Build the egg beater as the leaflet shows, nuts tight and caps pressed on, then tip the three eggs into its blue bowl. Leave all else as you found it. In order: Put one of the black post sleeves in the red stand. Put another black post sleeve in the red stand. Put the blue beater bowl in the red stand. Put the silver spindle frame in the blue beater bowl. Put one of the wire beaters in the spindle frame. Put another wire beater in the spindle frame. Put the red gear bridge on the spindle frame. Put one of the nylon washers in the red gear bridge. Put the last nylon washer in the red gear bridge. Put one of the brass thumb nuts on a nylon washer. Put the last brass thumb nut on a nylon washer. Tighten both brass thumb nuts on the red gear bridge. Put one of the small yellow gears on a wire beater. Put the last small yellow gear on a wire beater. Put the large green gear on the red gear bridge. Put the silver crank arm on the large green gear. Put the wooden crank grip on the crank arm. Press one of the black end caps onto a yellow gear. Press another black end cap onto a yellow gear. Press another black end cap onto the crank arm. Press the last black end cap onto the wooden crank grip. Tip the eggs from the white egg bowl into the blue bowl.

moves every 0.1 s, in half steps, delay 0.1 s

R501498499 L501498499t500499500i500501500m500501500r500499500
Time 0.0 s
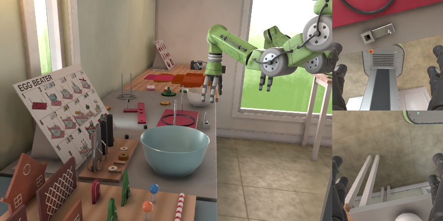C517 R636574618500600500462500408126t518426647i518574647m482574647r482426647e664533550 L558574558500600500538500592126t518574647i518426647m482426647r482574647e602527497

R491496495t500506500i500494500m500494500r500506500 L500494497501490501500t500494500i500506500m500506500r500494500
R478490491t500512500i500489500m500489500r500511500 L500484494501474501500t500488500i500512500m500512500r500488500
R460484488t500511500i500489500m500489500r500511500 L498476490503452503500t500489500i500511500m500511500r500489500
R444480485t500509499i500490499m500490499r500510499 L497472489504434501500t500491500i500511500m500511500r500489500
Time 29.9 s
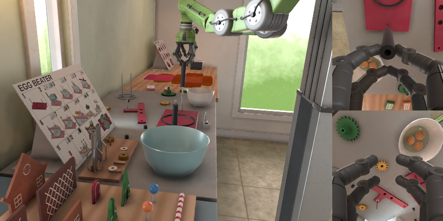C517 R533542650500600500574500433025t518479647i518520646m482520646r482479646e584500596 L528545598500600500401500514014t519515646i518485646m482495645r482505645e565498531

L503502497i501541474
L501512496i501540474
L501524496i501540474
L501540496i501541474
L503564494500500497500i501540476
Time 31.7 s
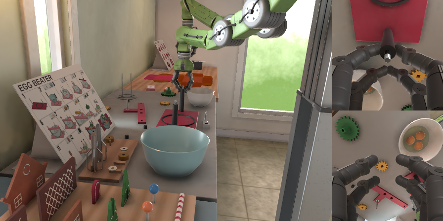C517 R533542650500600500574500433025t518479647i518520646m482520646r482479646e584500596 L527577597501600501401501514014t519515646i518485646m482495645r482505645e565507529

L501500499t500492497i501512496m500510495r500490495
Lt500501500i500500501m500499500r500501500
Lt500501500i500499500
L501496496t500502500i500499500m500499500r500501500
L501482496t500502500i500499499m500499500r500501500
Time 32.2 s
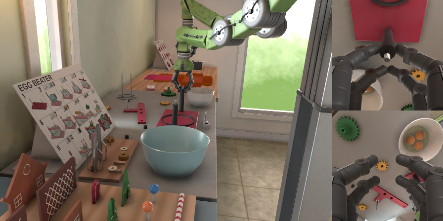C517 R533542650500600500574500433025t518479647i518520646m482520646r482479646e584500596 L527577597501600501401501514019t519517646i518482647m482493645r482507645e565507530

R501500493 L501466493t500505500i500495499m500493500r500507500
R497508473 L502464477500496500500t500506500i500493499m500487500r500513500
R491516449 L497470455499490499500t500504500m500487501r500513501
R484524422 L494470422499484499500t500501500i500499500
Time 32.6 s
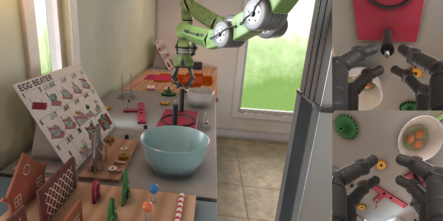C517 R532543647500600500574500433025t518479647i518520646m482520646r482479646e585501595 L527572595501600501401500512030t519523646i518477646m482485645r482515645e565508528

R477530399 L489466399500478500500
R477532385 L488466382500472500500
R479528382499498501500 L486466378499468499500m500499500r500501500
R482524382496488502500 L485466379499466499500m500499500r500501500
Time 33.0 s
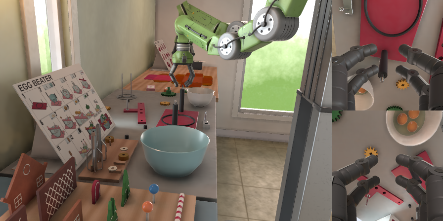C517 R527549626500600500574500433025t518479647i518520646m482520646r482479646e588507585 L524565574500600502400500496030t519523646i518477646m482479646r482521646e568517514

R484522383493478505500 L485468382496466499500
R484518383492470506500 L483470381496464499500
R485514382491466508500 L482472379497460500500
R488510379491462510500 L480472378499458499500
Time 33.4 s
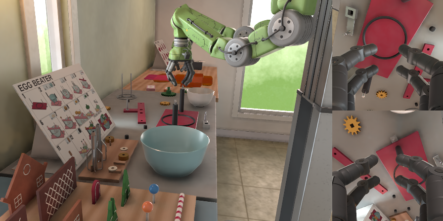C517 R523554602497600496584500446025t518479647i518520646m482520646r482479646e593512577 L521558550500600501404501471030t519523646i518477646m482478646r482522646e571520498

R489508377489460512500 L479474377497458497500
R490508379491458513500 L477478375497458497500
R492508380491456513500 L475482375497456500500
R493506379492454515500 L473486377497456500500
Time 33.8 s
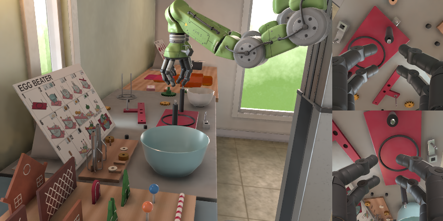C517 R520556576491599489596505472025t518479647i518520646m482520646r482479646e598517571 L516553524501600502418502443030t519523646i518477646m482478646r482522646e575519486

R495506380492454517500 L472490378497454500500
R497508380492452517500 L472494376496454499500
R500510380493452520500 L475498375497454500500
R503510379494454522500 L480502375497454500500
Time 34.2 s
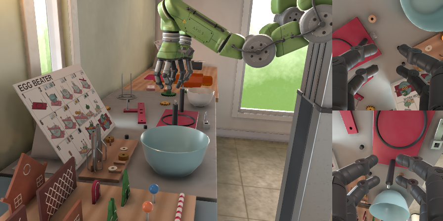C517 R519557551486597481599516505025t518479647i518520646m482520646r482479646e601521568 L510551499501600501440501420030t519523646i518477646m482478646r482522646e578517478

R506512382494454522500 L484502373497452500500
R510514380494454522500 L493502373499454499500
R515518382496456523500 L500502374499454499500
R520524384498458523500 L506498374497454500500
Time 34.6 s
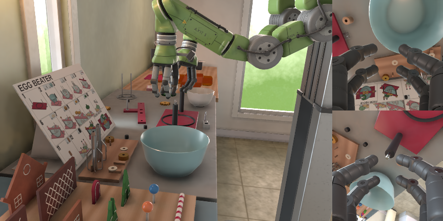C517 R521561526479594472589530535025t518479647i518520646m482520646r482479646e603525566 L507552474501600502469502405030t519523646i518477646m482478646r482522646e579517472

R526528387498460523500 L511496373497454500500
R532532389497464521500 L517494376497456500500
R536536393497466521500 L521492377497458500500
R541540400498470520500 L524488377497458500500
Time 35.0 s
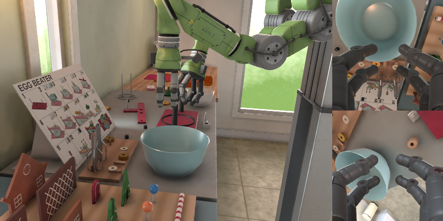C517 R526567502474590466570542557025t518479647i518520646m482520646r482479646e605529565 L509551448500600501501501400030t519523646i518477646m482478646r482522646e579516466

R545542411500474518500 L526488378497460500500
R537536431498480514500 L527488377499462499500
R527526455498486509500 L529486378499462499500
R513514477 L529486381497464500500
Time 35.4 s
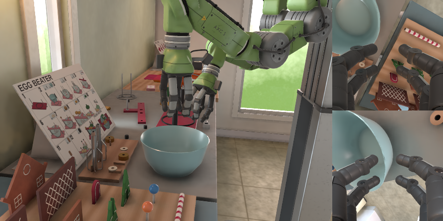C517 R534575485470587461554549568025t518479647i518520646m482520646r482479646e607532564 L514549422500600501529501404030t519523646i518477646m482478646r482522646e577514459

R507504493 L530486382497466500500
L532484381497470500500
L534482381497472500500
L534482381497478500500
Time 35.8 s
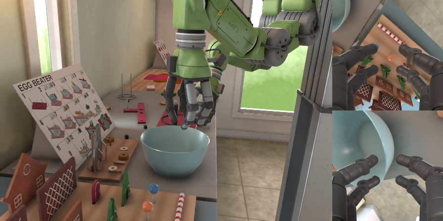C517 R535576483470587460553550569025t518479647i518520646m482520646r482479646e607532564 L520546397500600501550501414030t519523646i518477646m482478646r482522646e573511448

L533484382497484500500
L532484386
R501498501501500501500 L531484393
L528488415
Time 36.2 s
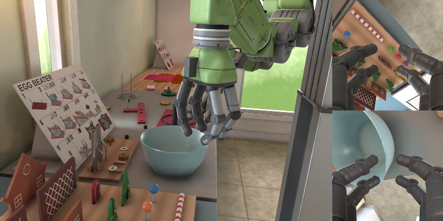C517 R535576483470587460553550569025t518479647i518520646m482520646r482479646e607532564 L527543372500600501559501419030t519523646i518477646m482478646r482522646e569507433

L521492441
L510494471
L504494493
R500500503
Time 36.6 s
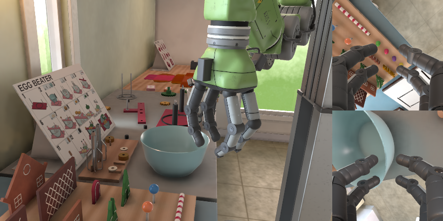C517 R535576483470587461553550569025t518479647i518520646m482520646r482479646e607532564 L530542361500600500559500419030t519523646i518477646m482478646r482522646e568504423

hold
L501500501500498500500
hold
R501504499 L503498500500500500500
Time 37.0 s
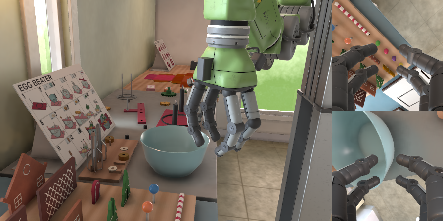C517 R535576483470587461553550569025t518479647i518520646m482520646r482479646e607532564 L530542361500600500559500419030t519523646i518477646m482478646r482522646e568504423

R497514497
R493524493
R491534489
R489534485
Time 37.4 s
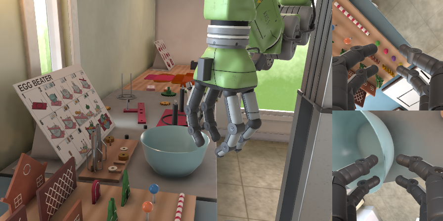C517 R534580482470587461553550569025t518479647i518520646m482520646r482479646e606533563 L530542361500600500559500419030t519523646i518477646m482478646r482522646e568504423

R492528488 L503498503
R495518493 L503498503
R499510499
R500504500
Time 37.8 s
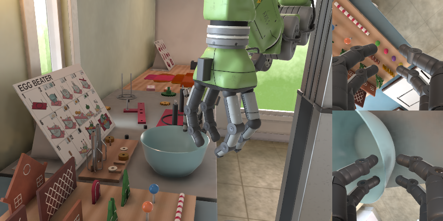C517 R532585479470587461553550569025t518479647i518520646m482520646r482479646e604533560 L530542361500600500559500419030t519523646i518477646m482478646r482522646e568504423

hold
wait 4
R503498503
hold
R502498504
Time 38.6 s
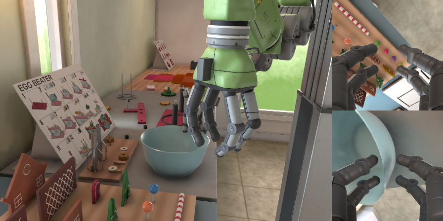C517 R532586479470587461553550569025t518479647i518520646m482520646r482479646e604533560 L530542361500600500559500419030t519523646i518477646m482478646r482522646e568504423

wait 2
Rt500503500i500498500m500498500r500502500
Rt500505500i500496500m500496500r500504500
Rt500505500i500496500m500496500
Rt500505500i500496500m500496500r500504500
